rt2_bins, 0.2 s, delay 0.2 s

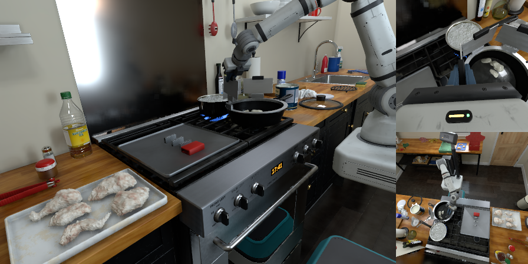R 636 186 1168, 65 -32 -69, -45 -89 -1, 13. Base. Camera -60 1055 1331, 69 -64 -35, -70 -71 -7

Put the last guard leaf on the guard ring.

0 131 128 124 128 128 128 254 128 128 128
